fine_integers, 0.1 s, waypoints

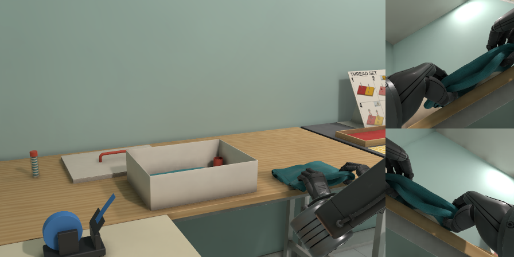R 590 -60 21, 91 26 -33, 34 -1 94, 6, tips 14 32 102, 17 50 104, 4 51 104, -11 50 102, -24 51 92. L 591 66 21, 91 -26 -33, -34 0 -94, 13, tips 13 -27 104, 17 -52 105, 4 -54 105, -11 -51 102, -23 -52 92. Base. Camera -341 867 492, 89 -39 -25, -40 -92 0
59033,-5970,2071,13693,16396,12578,576,1378,3228,10236,1741,4987,10443,362,5140,10449,-1056,4969,10241,-2356,5107,9168,59115,6557,2147,-13643,16385,-12559,1342,1293,-2689,10375,1723,-5220,10507,362,-5362,10476,-1065,-5065,10240,-2340,-5229,9162,0,0,0

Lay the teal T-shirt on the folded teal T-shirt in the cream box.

59051,-5971,2132,13698,16481,12432,0,1385,4017,9950,1744,4385,10241,360,4763,10329,-1054,4717,10232,-2354,4890,9168,59151,6540,2171,-13673,16479,-12432,0,1429,-4037,9999,1745,-4285,10282,362,-4952,10387,-1073,-4650,10261,-2343,-4828,9162,-94,-52,0
